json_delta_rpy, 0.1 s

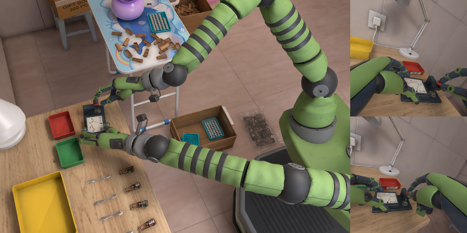R 762 -403 46, 43 -1 -90, 71 -62 34, 0, tips 23 83 133, 22 106 144, 5 30 67. L 816 -356 19, 3 -79 -61, -99 4 -11, 60, tips 22 -28 147, 23 -102 144, 6 -104 144. Camera 900 289 1042, -26 -49 -83, -92 39 6

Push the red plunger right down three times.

{"left": {"grip": 0.39}}
